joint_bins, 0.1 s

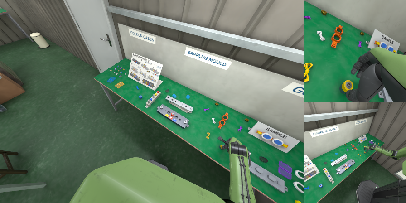R joints -1 25 86 -56 43, 468 -381 77, 1 0 -100, 81 -59 1, 37, tips 15 21 124, 24 73 125, 6 73 125, -10 40 66. Torso joints 886. Base. Camera 117 28 832, 54 23 -81, 39 -92 0

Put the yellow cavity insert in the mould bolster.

128 128 126 130 128 98 128 128 128 128 128 128 128 128 128 128 128 128 128 128 128 128
